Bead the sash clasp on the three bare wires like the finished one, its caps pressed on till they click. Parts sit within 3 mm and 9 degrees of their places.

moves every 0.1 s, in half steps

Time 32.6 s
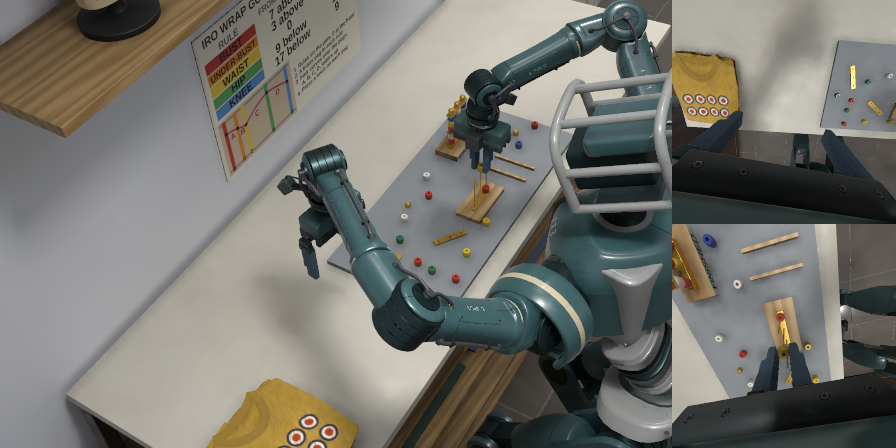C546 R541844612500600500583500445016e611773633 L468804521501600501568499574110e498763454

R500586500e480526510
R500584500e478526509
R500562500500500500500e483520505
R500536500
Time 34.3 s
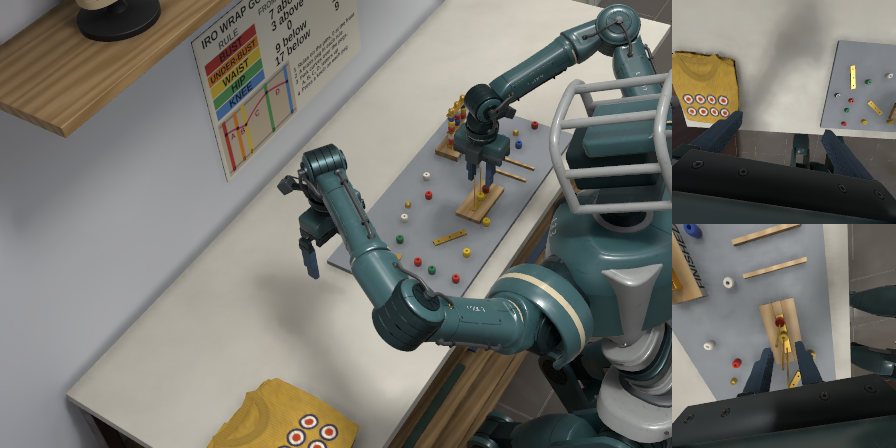C546 R541849612500600500583500445031e610775634 L468804522501600501568499574110e498763454

R465424509
R440456514
R418494519
R410530521
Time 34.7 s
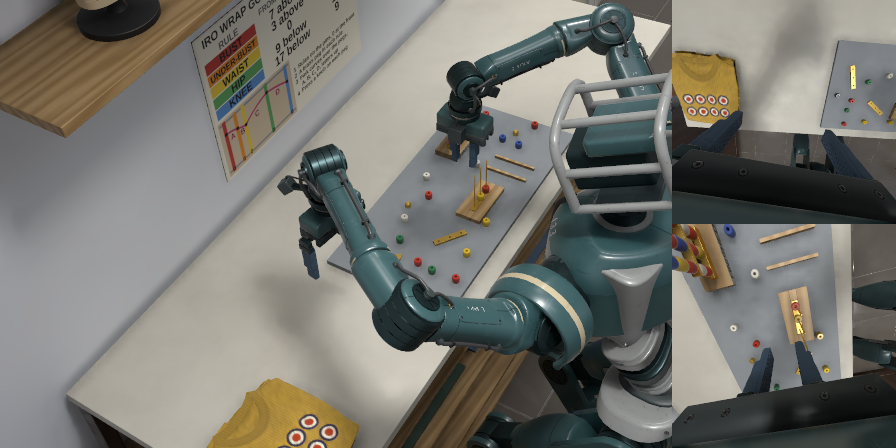C546 R530839614500600500583500445031e603772630 L468804522501600501568499574110e498763454

R414554520
R428570518
R445584512e441546491
R465582509e459540496
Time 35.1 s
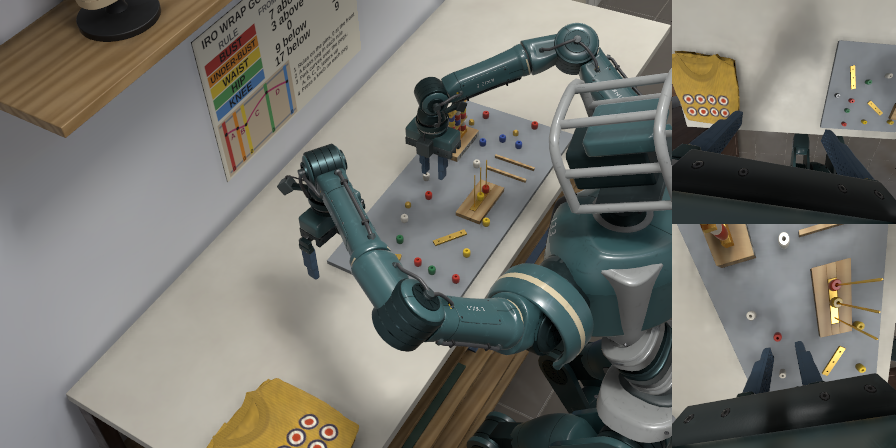C546 R515852618501600500583499445031e588781628 L468804522500600501568499574110e498763454

R483566505e477530499
R494544502
hold
R500504500
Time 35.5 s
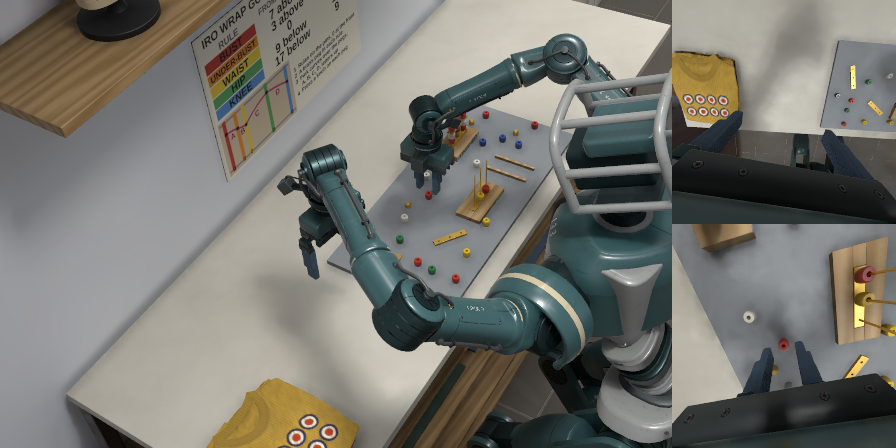C546 R513862619500600500583500445031e584786628 L468804522501600501568499574110e498764454

hold
hold
hold
R500520500
R500536500
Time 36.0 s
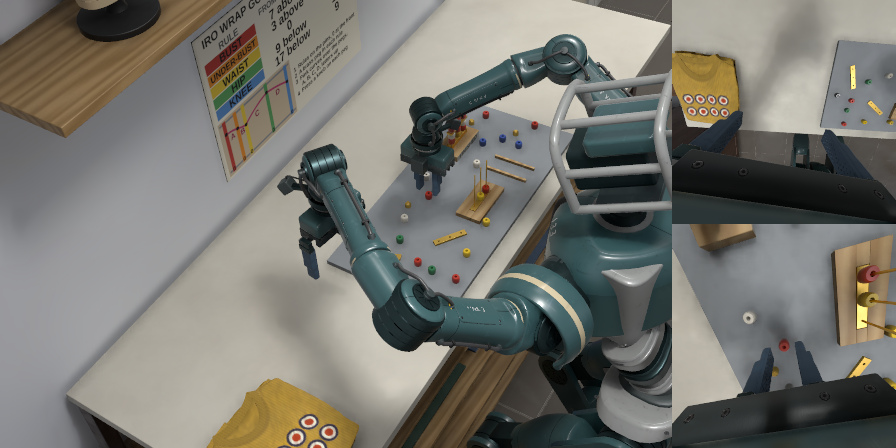C546 R513864619500600500583500445031e584786628 L468804522501600501568499574110e498763454

R500536500
R500518500
R500506500
R500502500
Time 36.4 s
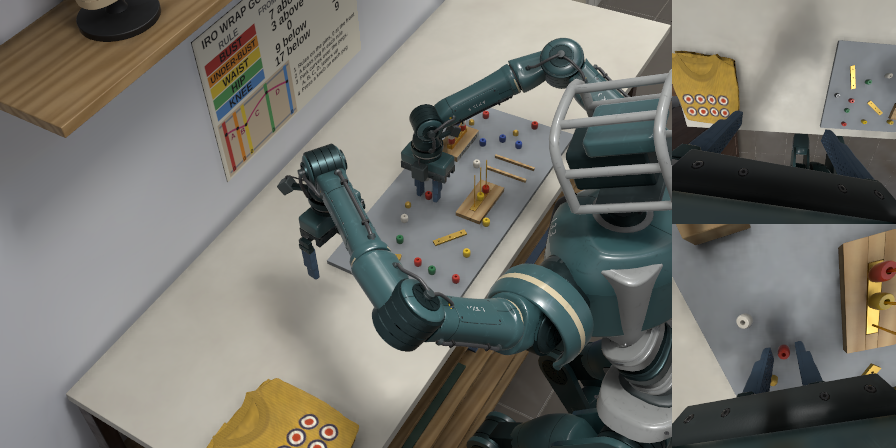C546 R513868619500600500583500445031e583789628 L468804522501600501568499574110e498764454

R500500500500500500469
R500500500
hold
hold
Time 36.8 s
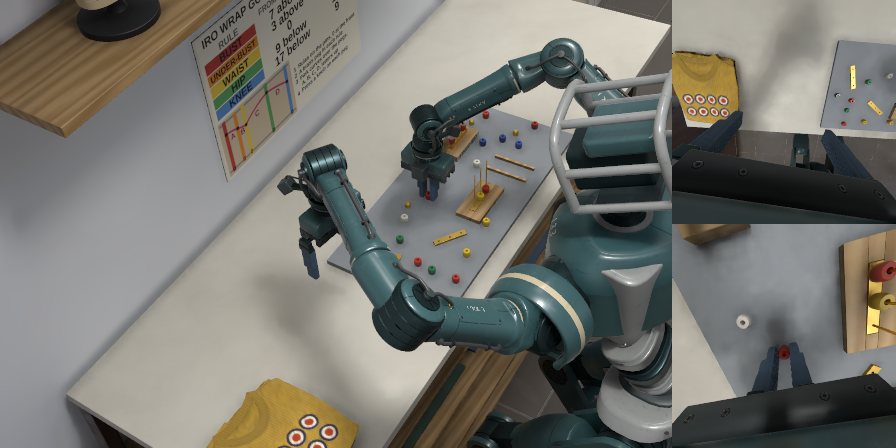C546 R513868619500600500583500445016e583789628 L468804522501600501568499574110e498764454

hold
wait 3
R502468499
R505436496
R520412490
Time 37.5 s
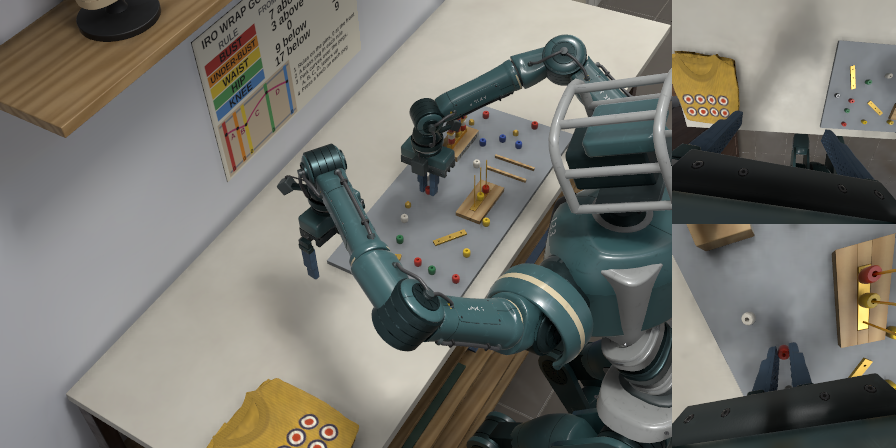C546 R513862619500600500583500445016e585786628 L468804522501600501568499574110e498763454

R538410482
R555414475e555442502
R565422468e561444500
R572432463e566452503
